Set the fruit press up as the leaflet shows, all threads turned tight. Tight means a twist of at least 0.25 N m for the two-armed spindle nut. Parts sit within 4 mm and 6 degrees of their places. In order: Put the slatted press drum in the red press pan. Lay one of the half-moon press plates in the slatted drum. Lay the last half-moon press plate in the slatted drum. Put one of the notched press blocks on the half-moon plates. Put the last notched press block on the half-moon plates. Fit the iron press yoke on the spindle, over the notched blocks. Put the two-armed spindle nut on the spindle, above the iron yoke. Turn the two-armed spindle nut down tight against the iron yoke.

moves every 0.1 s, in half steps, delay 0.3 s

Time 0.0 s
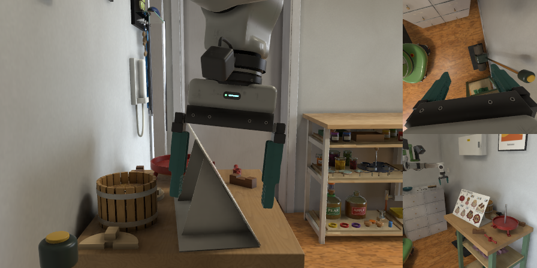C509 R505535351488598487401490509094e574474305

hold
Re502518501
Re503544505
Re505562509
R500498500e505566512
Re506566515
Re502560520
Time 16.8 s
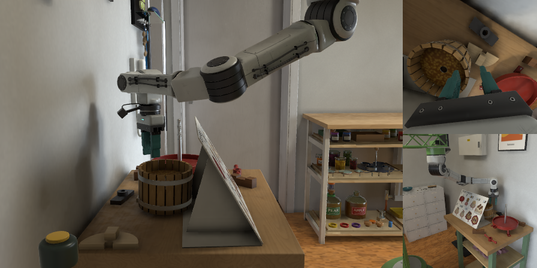C509 R460564538500600500442500582046e514503475

R511500496505506504500e512502479
R514512496508508506500e520512475
R513526497508508506500e522520479
R508540499e518522491
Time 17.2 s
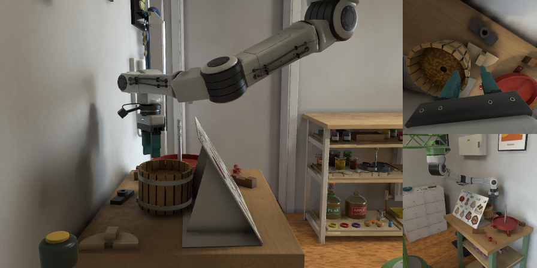C509 R460564537499600501443499582046e515503473

R503544500
R499538502
R499528502
R500514503
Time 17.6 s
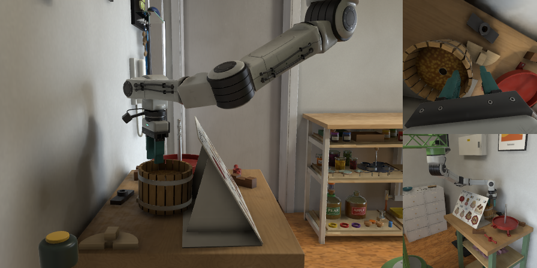C509 R463571537496600505447493584046e518508471

hold
hold
hold
hold
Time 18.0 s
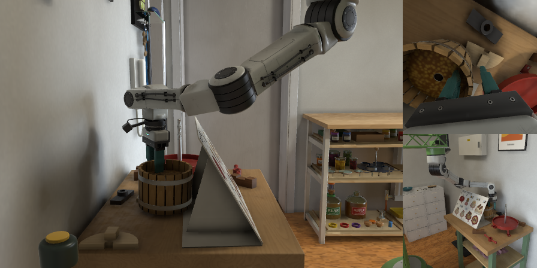C509 R462576537496600505447493584046e519509472

R500498497
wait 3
R500498500500500500460
R500498500500500500460
R500500500500500500460
hold
hold
R500498500500500500461
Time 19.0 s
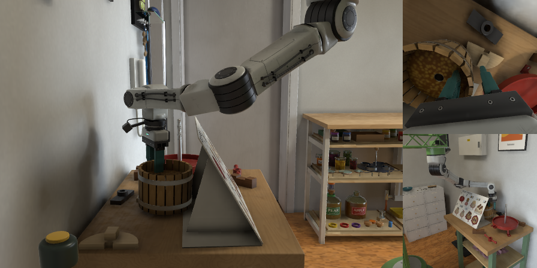C509 R462576537496600505447493584046e519509472

hold
hold
hold
hold
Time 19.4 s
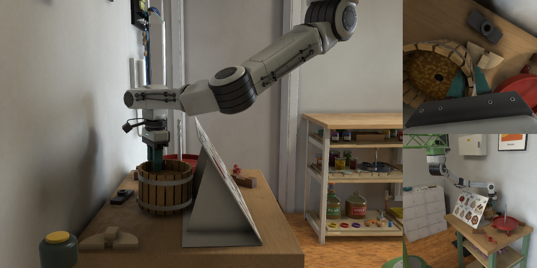C509 R462576537496600505447494584021e519509472

hold
hold
R505492497506498502500
R508484491511498506500
R511476486515498510500
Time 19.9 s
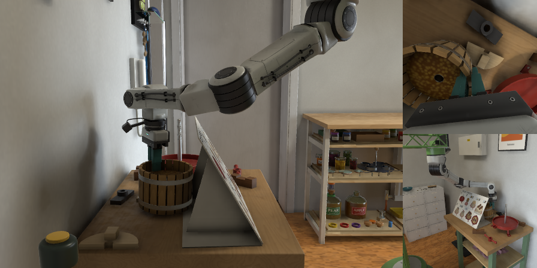C509 R462576537496600505447493585013e519509472

R511470483518500512500
R514470480518500512500
R514472480518500512500
R514472480518500512500
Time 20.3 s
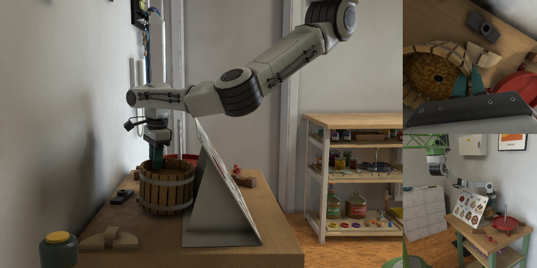C509 R463573535492599512447486584013e523511467

R511472480518500510500
R499462486512498507500
R480448496506498505500
R460438508503500503500
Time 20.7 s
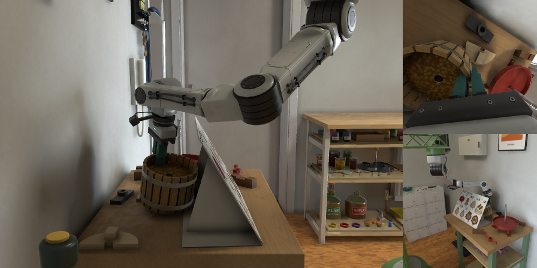C509 R466567531482595526450468581013e536515456

R450438511
R461438512
R480448512
R494470508
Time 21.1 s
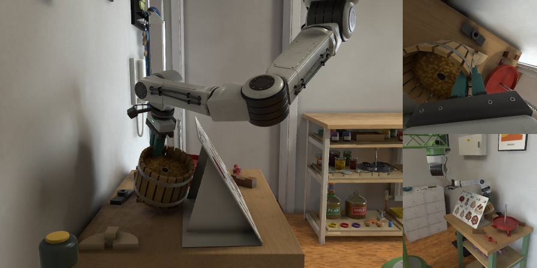C509 R461559531480593532450462578014e532511457

R499486502
Re496490499
hold
R502490501
